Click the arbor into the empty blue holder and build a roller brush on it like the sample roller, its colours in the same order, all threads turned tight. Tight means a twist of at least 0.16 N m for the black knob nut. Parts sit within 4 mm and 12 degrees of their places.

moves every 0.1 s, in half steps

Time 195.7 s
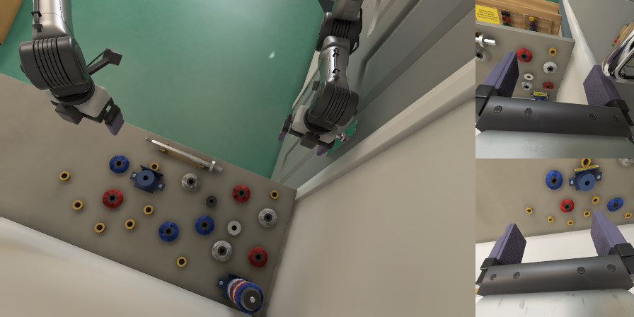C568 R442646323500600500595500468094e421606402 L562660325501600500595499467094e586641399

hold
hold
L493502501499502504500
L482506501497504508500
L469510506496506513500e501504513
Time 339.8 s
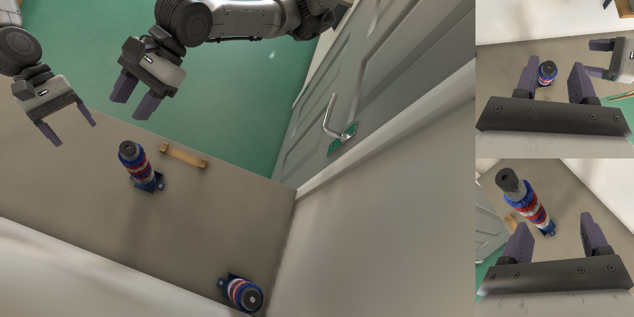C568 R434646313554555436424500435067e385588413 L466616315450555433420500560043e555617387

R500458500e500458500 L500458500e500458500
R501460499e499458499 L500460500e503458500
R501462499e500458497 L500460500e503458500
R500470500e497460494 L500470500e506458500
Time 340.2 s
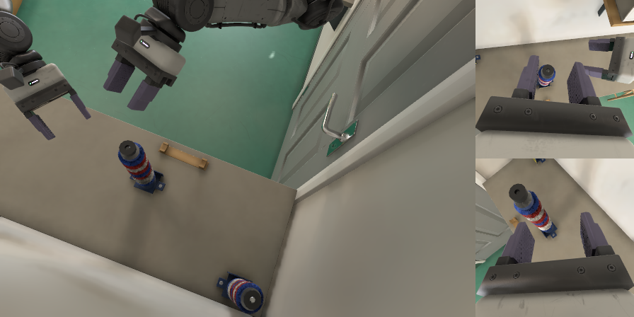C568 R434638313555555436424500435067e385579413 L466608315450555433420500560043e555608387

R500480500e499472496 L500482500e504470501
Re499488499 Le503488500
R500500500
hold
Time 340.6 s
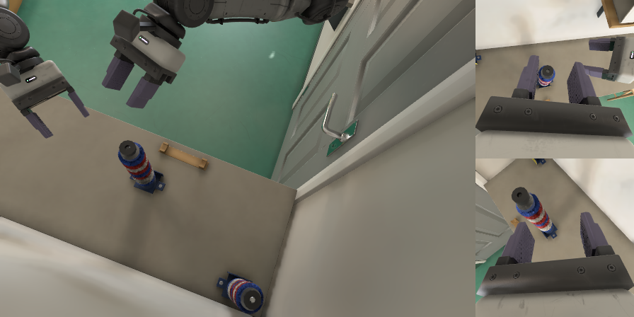C568 R434636313554555436424500435067e384575412 L466607315450555433420500560043e556604387

hold
hold
R506500500503502503492 L510496510
R510500499507504507500 L524492521
R521502499514508511500 L548490540
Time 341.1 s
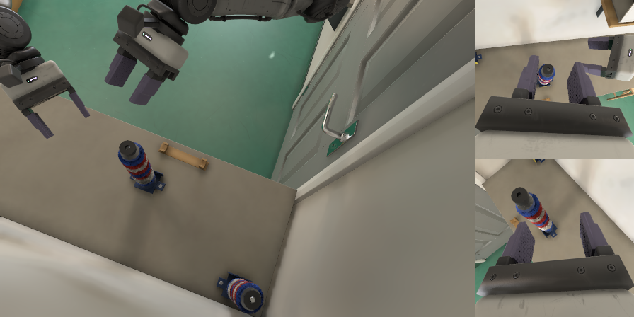C568 R435636313553556437423500436066e389578414 L467606316450555433420500560043e559603389

R525502494520510517492 L562486554
R530504493524514518500 L572484564
R530504493525516520492 L569482561
R531502492528514520500 L552486547
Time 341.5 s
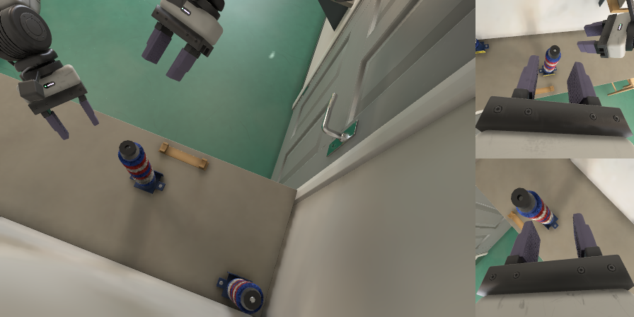C568 R441637312539573444418500443045e412587418 L482603329450555433420500560043e575595399

R531502492528514520500 L533492527
R528502492528514520500e605538472 L514496511
R531504494530514518500e617534465
R533502493531514517500e619528458
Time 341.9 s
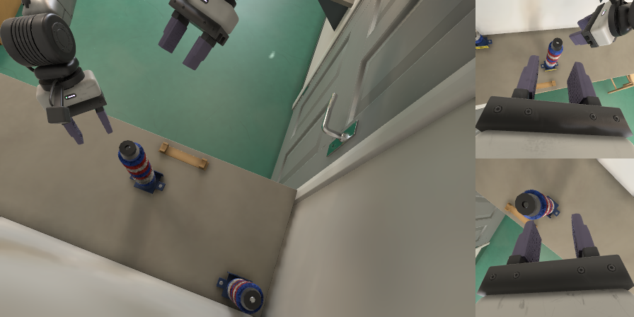C568 R446637311524586455413499451045e435596412 L487602333450555433420500560043e580591402

R533502493530514516497e599524452
R531504494531514514500e576520449
R531504494531514514500e558520445
R533502493533514513500e535520442
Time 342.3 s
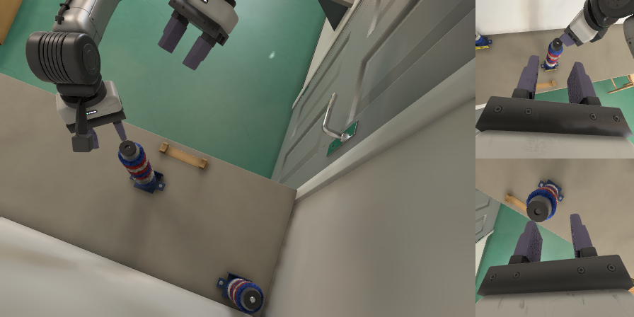C568 R454638309509597477408500462042e452600401 L487602333450555433420500560043e580591402

R533502493531514511500e516522442
R527504493527512510500e513518448
R521512496523510508500e507514456
R516522499516506504500e501510473
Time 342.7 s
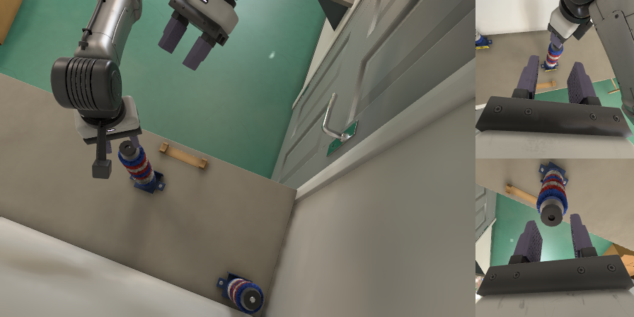C568 R460639308501600496405500470042e455604390 L487602333450555433420500560043e580591402

R506530500508502503500e497504489
R503536500e497500497
R500534500e496500501
R500526500e497500503
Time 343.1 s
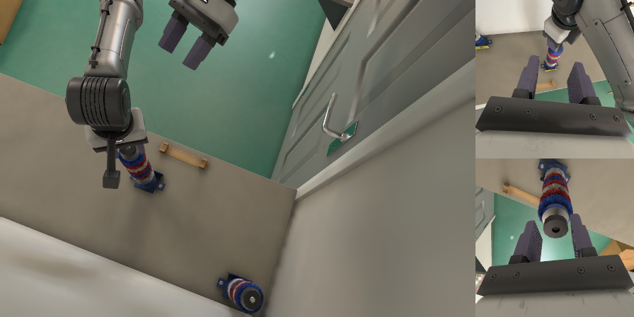C568 R461645307499600500404500471042e455604389 L487602333450555433420500560043e580591402

R499516501e497500503
hold
R500502500
hold
hold
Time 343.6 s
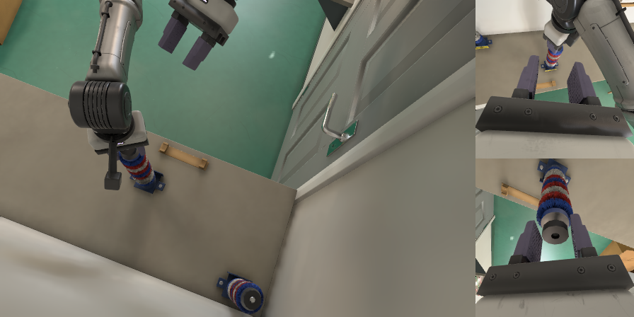C568 R461648308500600500404500471042e455604389 L487602333450555433420500560043e580591402

R500500500500458500500e489502500
R500500500500412500500
R500500500500392500500
R497500500500392500500e393516475
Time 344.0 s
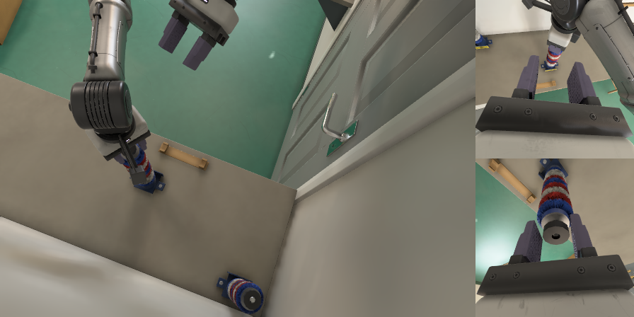C568 R461648308499600500430499429042e445606388 L487602333450555433420500560043e580591402

R499500499500392500500
R499500499501392499500e394506459
R501500499501392499500e387500443
R500500500501392499500
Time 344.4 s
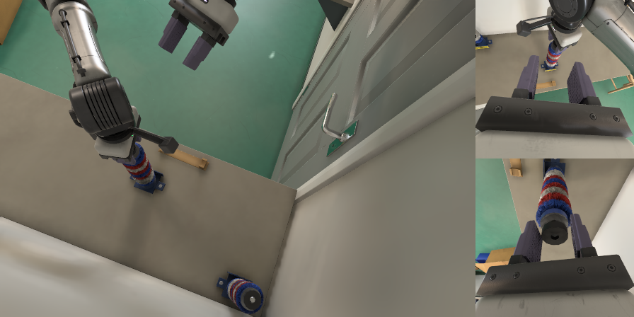C568 R461648307500600500502500400042e422608379 L487602333450555433420500560043e580591402

R499500501500392500500e408488439
R500500500501392499500
R499500499501392499500
R500498497501392499500
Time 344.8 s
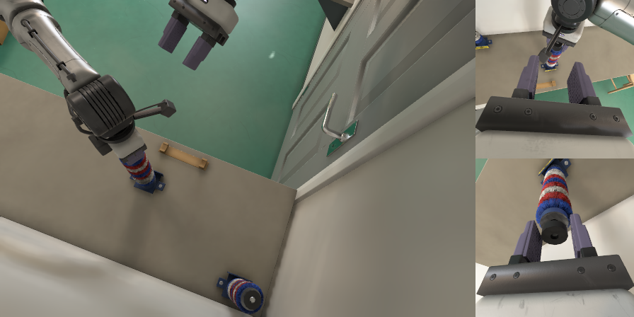C568 R461649307500600500573500432042e404605366 L487602333450555433420500560043e580591402

R501498499500392500500e441478432
R500500500500392500500
R500500500501394499500
R500500500501394499500
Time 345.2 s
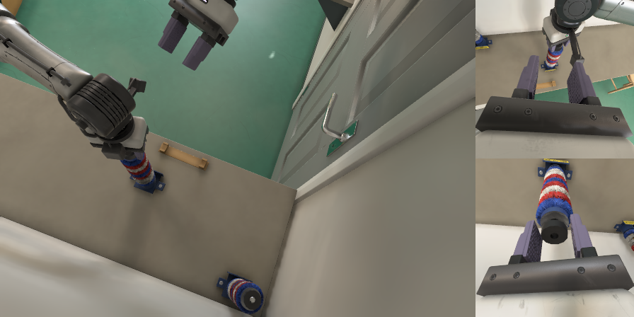C568 R461648307499600500600500494042e393600353 L487602333450555433420500560043e580592402

R501500499501392499500
R500500500500392500492
R500500500500392500500
R500500500500400500500
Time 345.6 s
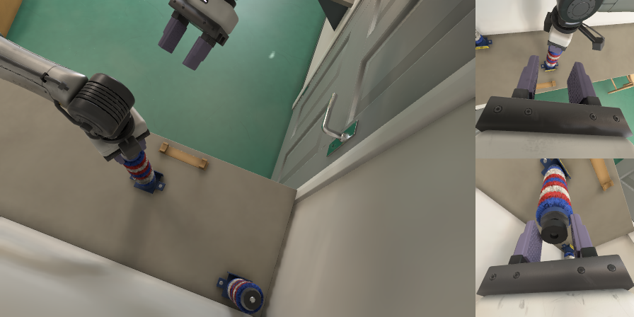C568 R461648308500600500574500567042e387594341 L487602333450555433420500560043e580592402

R499500499501436501500
hold
R501500501501496499492
hold
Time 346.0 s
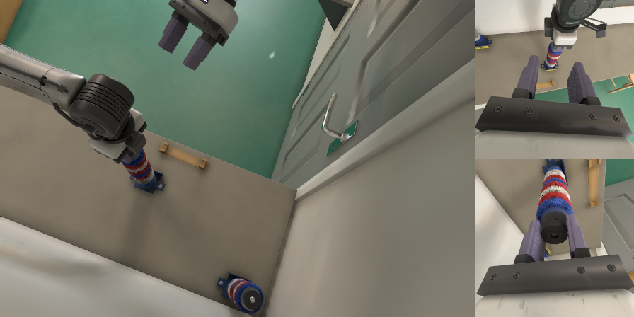C568 R461649308500600500544500590032e385592336 L487602333450555433420500560043e580592402

hold
hold
R500500500500544500492e507508516
R501500499500588500500
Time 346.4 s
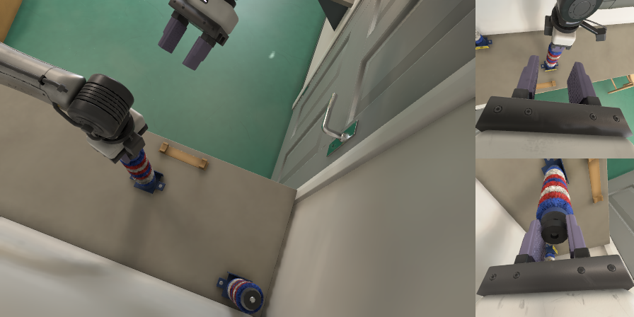C568 R461649307500600500561500579032e386592338 L487602333450555433420500560043e580592402

R501502499500608500500
R500502500500608500500
R500502500500610500500
R501504499500610500500
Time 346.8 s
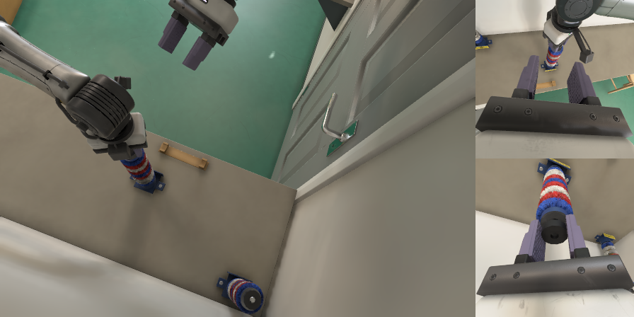C568 R461649307500600500599500511032e391598350 L487602333450555433420500560043e580591402

R501504499499608501500
R501504499499608501500e545524559
R503504500500608500500
R503504500499608499500
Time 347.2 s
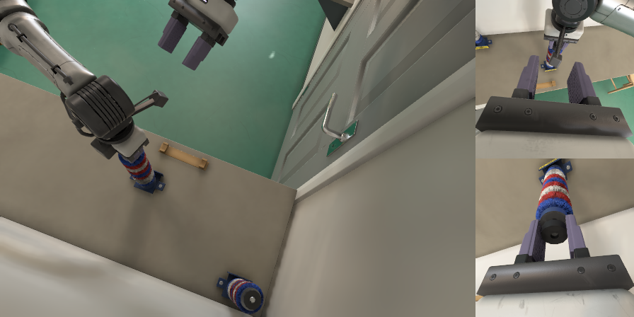C568 R461649307500600501578500437032e401604363 L487602333450555433420500560043e580591402

R503504500497608500500
R503504500499608501500e574518559
R503502500500608500500
R503502500499608499500
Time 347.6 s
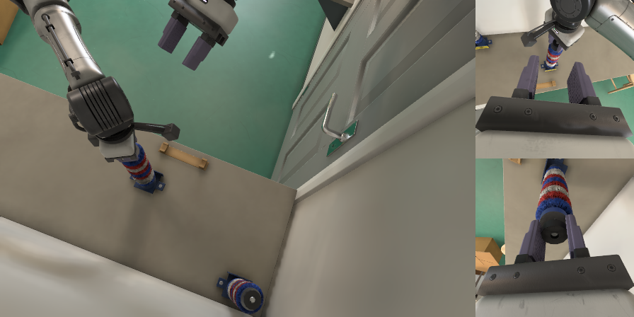C568 R461649308500600500510500401031e416607376 L487602333450555433420500560043e580592402

R504502499499610499500e593504551
R503502497500610500500
R503502497500608500500
R503502497499608501512e606490532
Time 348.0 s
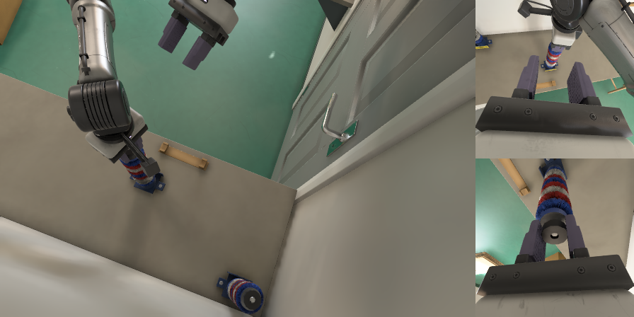C568 R461649308500600500444500417031e437607385 L487602333450555433420500560043e580591402

R503502497499608501500
R503502497500602500500e600482516
R503502497500564500500
R501502499499524501500
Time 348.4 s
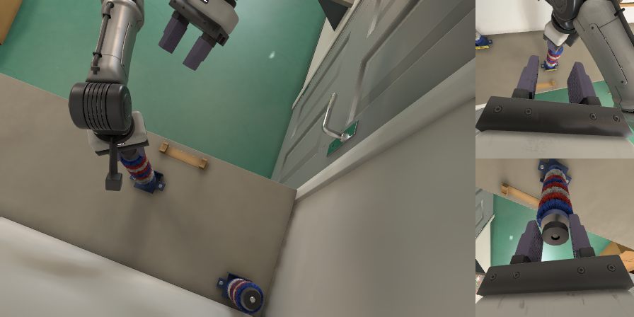C568 R461649307500600500405500470040e456604389 L487602333450555433420500560043e580591402

hold
R500500500
hold
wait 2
R501500499500498500492
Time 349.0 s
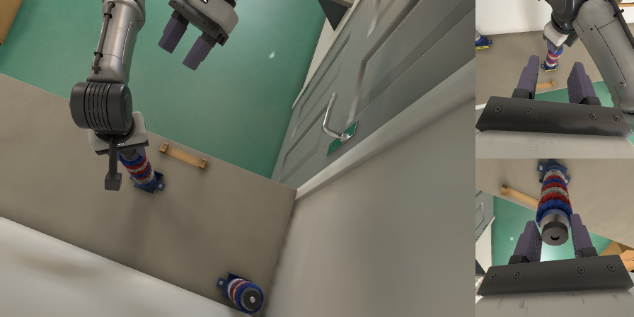C568 R461649307499600500404499471043e456604389 L487602333450555433420500560043e580591402

R501498499500496500500
hold
hold
R500500500500500500492
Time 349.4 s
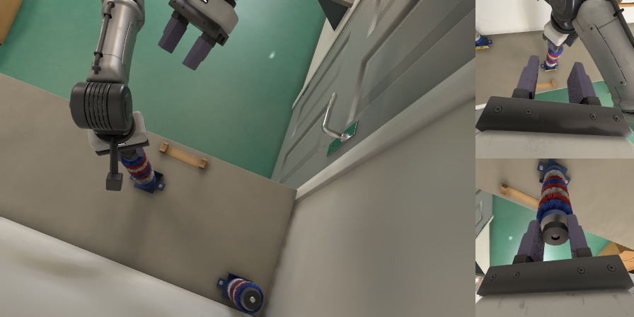C568 R461649307499600500405499470035e456604389 L487602333450555433420500560043e580591402

R500500500500500500492
R500500500500500500492
hold
R500500500500500500492
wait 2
R500500500500500500512
R500500500500498500500
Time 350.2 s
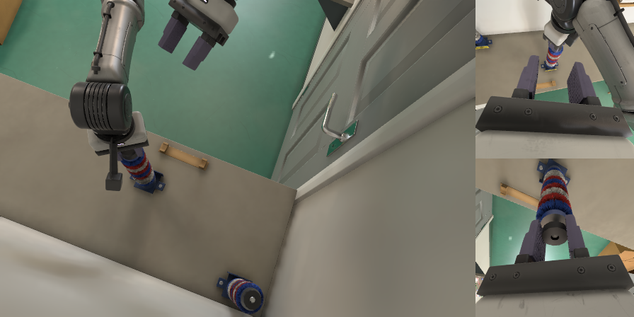C568 R461649307499600500405499470031e456604389 L487602333450555433420500560043e580591402

hold
hold
hold
hold
hold
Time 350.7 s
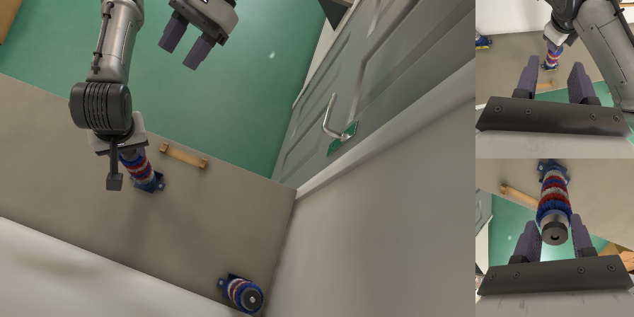C568 R461649307499600500405499469043e455604389 L487602333450555433420500560043e580591402

R501500501501456499500e484504499
R500500500501412499500
R499500499500392500500
R497500500500392500500
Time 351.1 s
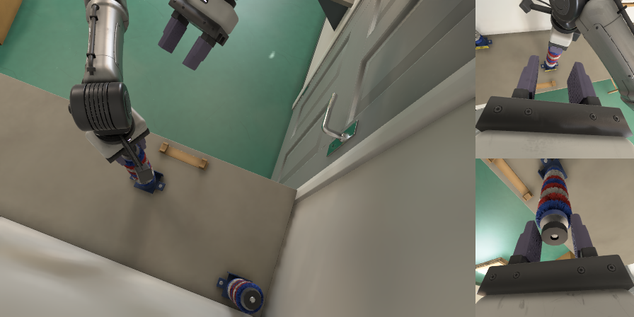C568 R461649307499600500440499420043e445606387 L487602333450555433420500560043e580591402

R500500500500392500500e395512469
R500500500501392499500
R499500499503392500500e385500445
R500500500501392499500
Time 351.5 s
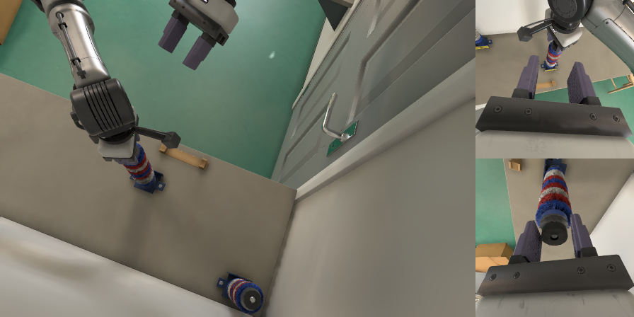C568 R461649307499600500515501401043e423608379 L487601333450555433420500560043e580591402

R497500500500392500500e405490439
R500500500501392499500
R501498499501392499500
R501498499501394499500
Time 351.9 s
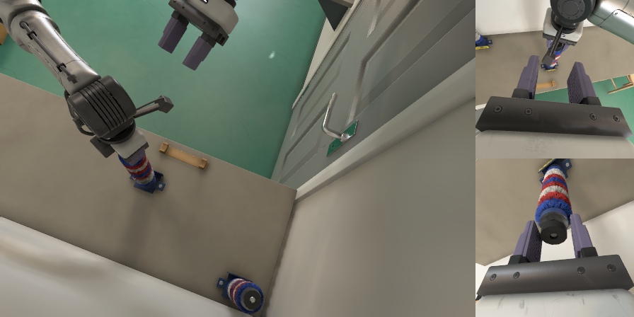C568 R461649307499600500575501434043e405605367 L487602333450555433420500560043e580592402

R500500500500394500500e439476434
R499500499501392501500
R499500499503392500500
R501500499501392499500
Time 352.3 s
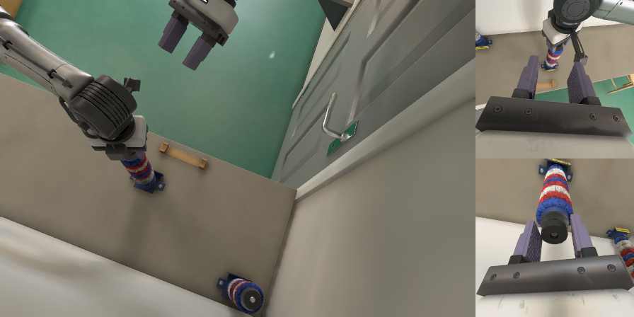C568 R461649307498600500600502506043e394600353 L487602333450555433420500560043e580592402

R500500500501392499500
R500498500501392501492
R500498500501392501500
R500500500501400499500
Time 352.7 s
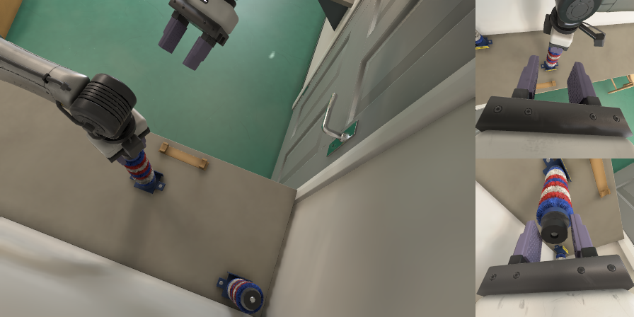C568 R461649307498600499565502576043e387594341 L487602333450555433420500560043e580592402

R499500499501436499500
R500500500
R503500500500496500492
hold
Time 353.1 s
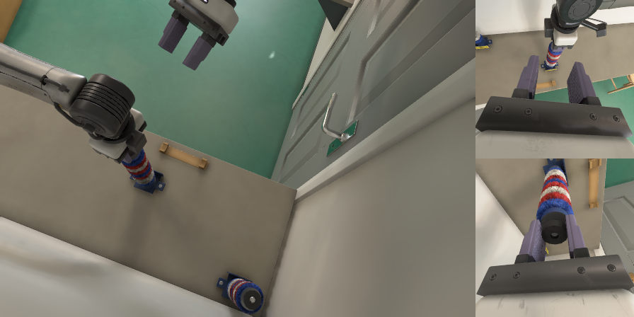C568 R461649308499600500541501591031e386592337 L487602333450555433420500560043e580592402

R500500497500500500492
hold
R500500500500500500492
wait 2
R501500499500544500500
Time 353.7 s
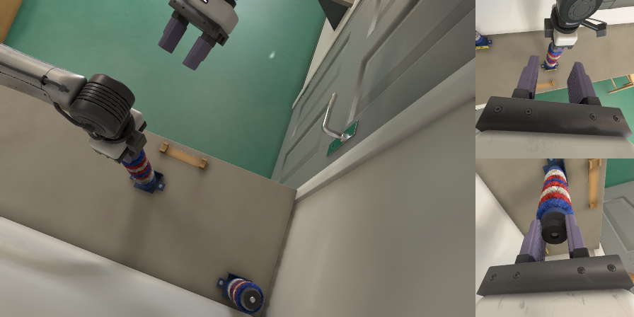C568 R461649307499600500544501590031e386592337 L487602333450555433420500560043e580592402

R501500499500590500500e516520541
R501500499497608500500
R501500499497608500500
R501500499497610500500
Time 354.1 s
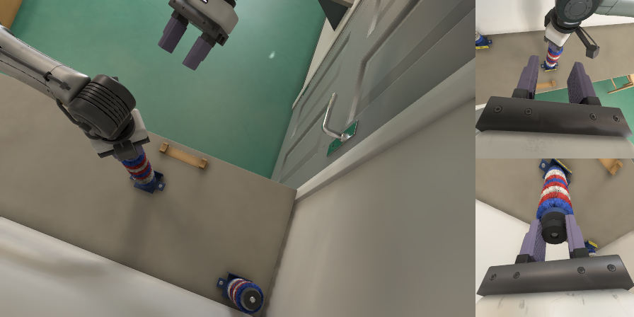C568 R461649307499600500590501543031e390597347 L487602333450555433420500560043e580591402

R501500499497610500500
R501500499497610500500
R501500499499610501500e547526561
R501500499499610501500
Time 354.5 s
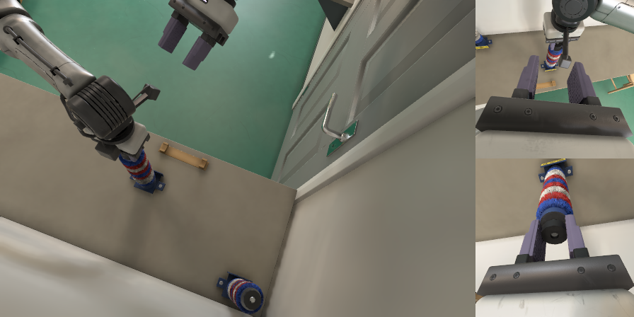C568 R461649307499600501594501465031e399603360 L487602333450555433420500560043e580591402

R501500499499608501500
R501500499497608503500
R501500499497608503500e574516559
R501500499499610501500
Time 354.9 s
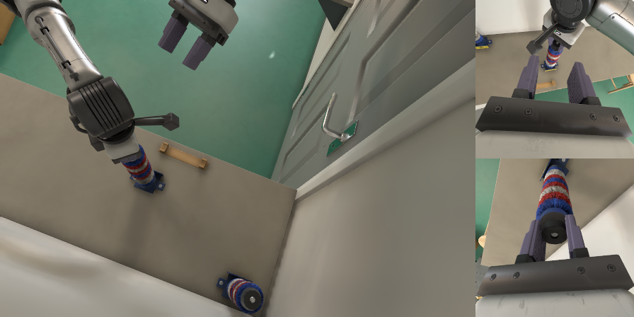C568 R461649308500600501532501405031e413607373 L487602333450555433420500560043e580592402

R501500499499610501500
R501500499499610501500e595504549
R501500499499610501500
R503500497499610501500e602494537
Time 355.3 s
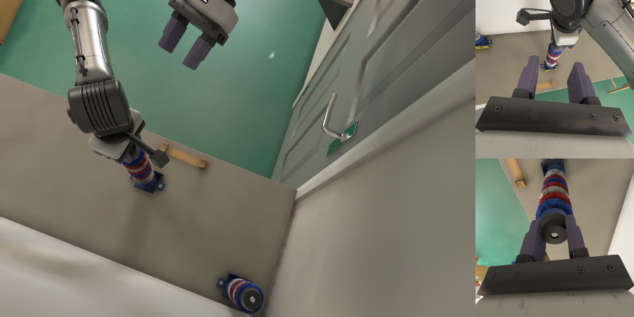C568 R461649308500600501455501411031e432608384 L487602333450555433420500560043e580592402

R503500497499608501512
R501500499499608501500e607484523
R501500499499602501500e589484516
R501500499499566501500
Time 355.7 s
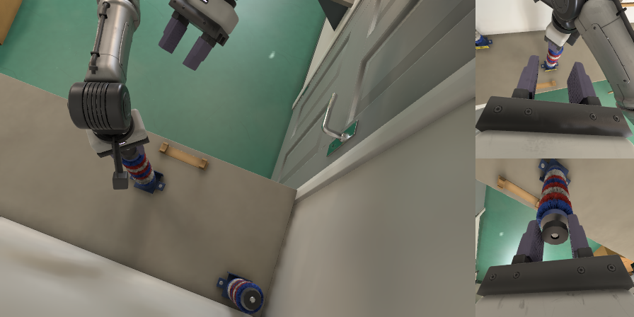C568 R461649307500600500406500465041e453605389 L487602333450555433420500560043e580592402

hold
hold
hold
hold
hold
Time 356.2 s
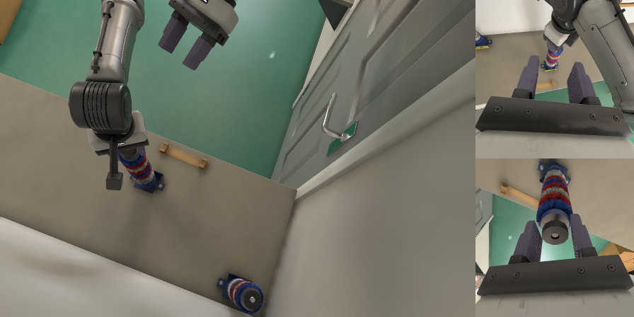C568 R461649307500600500405500469043e456604389 L487602333450555433420500560043e580592402

R500500500500456500500e482504496
R501500499500412500500
R499500499500392500500
R497500500500392500500e393516475
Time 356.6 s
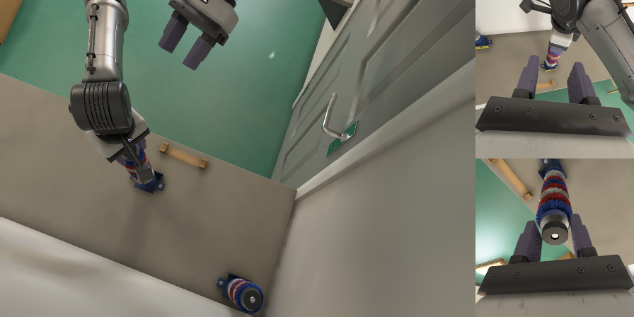C568 R461649307500600500432499426043e445606388 L487602333450555433420500560043e580592402

R500500500500392500500
R500500500500392500500e394506459
R500500500500392500500e387500446
R499500499500392500500
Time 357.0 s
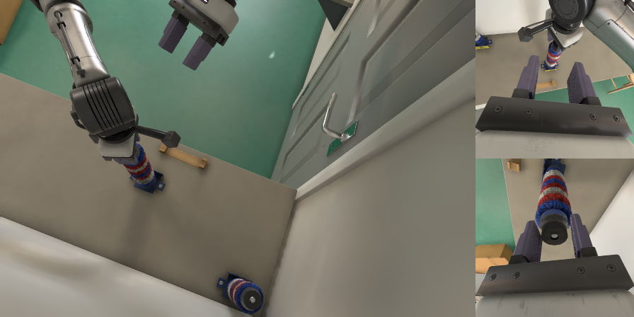C568 R461649307499600499515499401043e422608379 L487602333450555433420500560043e580592402

R499500499503392500500e407488438
R503500500503394500500
R500500500500394500500
R500500500501392499500
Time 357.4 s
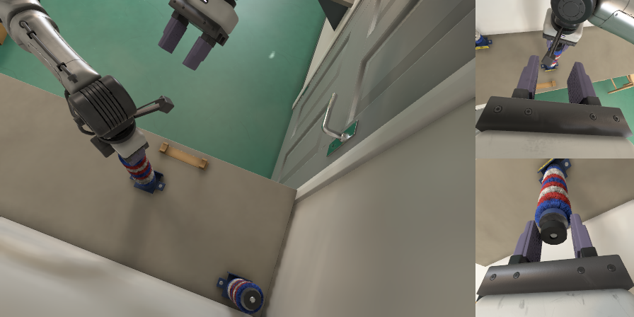C568 R461649307499600499574500433043e405605367 L487602333450555433420500560043e580591402

R500500500501392499500e438476432
R500500497501392499500
R499498499500392500500
R500498500500392500500
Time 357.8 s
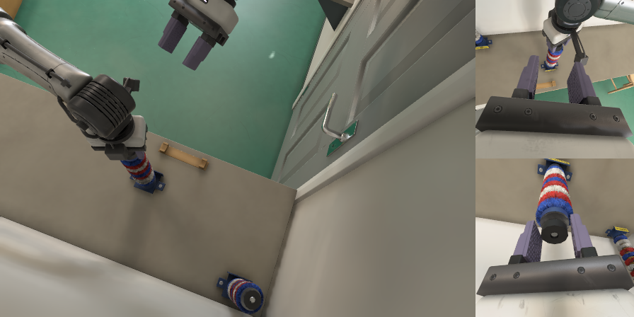C568 R461649307500600499599500516043e393600353 L487602333450555433420500560043e580591402

R501500501500392500500
R501500499501392499492
R500500500503392500500
R500500500501400501500
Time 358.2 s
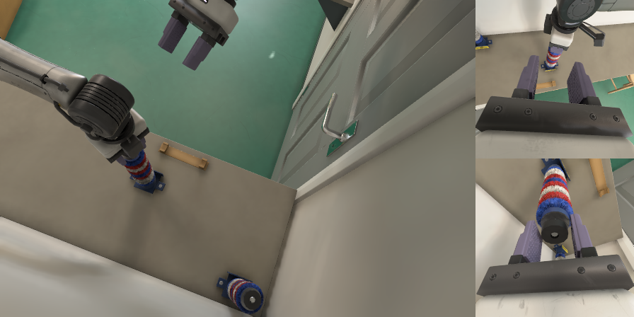C568 R461649307500600500566500576043e387594341 L487602333450555433420500560043e580591402

R500500500500436500500
R500500500500476500492
R500500500500496500492
hold
hold
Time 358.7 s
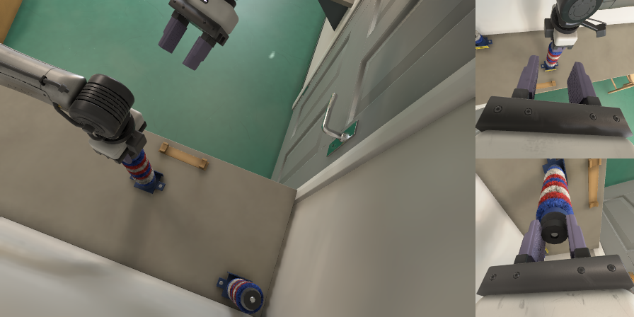C568 R461649307500600500541500591032e385592337 L487602333450555433420500560043e580591402

R499500499500502500492
hold
R499500499500500500500
hold
R500500500500508500500
R500500500500544500500
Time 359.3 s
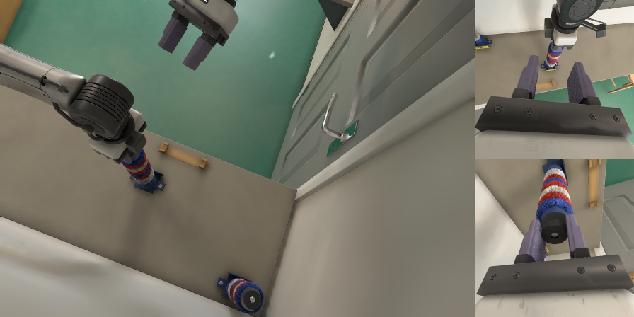C568 R461649307500600500543500590032e386592337 L487602333450555433420500560043e580591402

R500500500500584500500e513520538
R500500500500604500500
R500500500500608500500
R500500500500608500500
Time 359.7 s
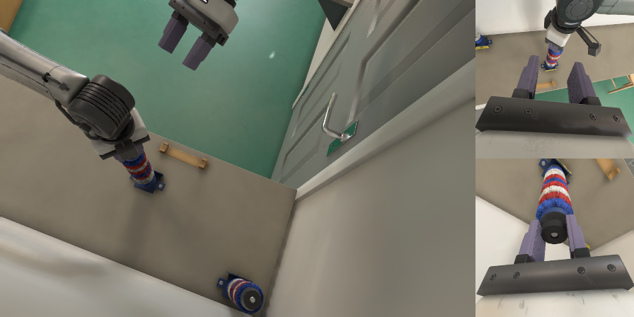C568 R461649307500600500591500542032e390597347 L487602333450555433420500560043e580592402

R500500500499608499500
R500500500499608499500
R503500500500608500500
R503500500500608500500e551522559
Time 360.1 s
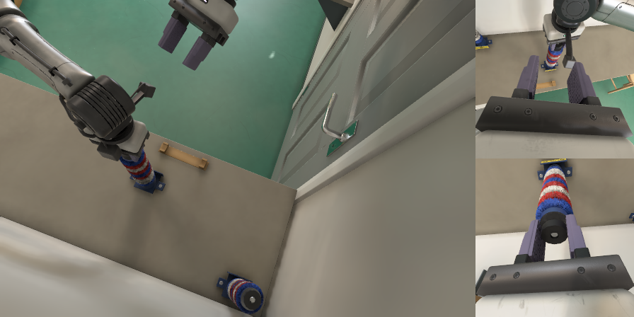C568 R461649307500600500597500475032e399603360 L487602333450555433420500560043e580592402

R503500500499608499500
R503500500499608499500
R503500500499608499500
R504500499499610499500e581514558
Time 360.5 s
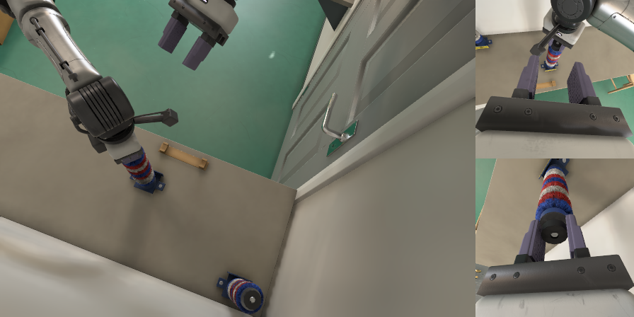C568 R461649307500600500541500409032e412607373 L487602333450555433420500560043e580591402

R504500499499610501500
R504500499499608501500
R504500499497606500500e596500545
R503500497497608500500
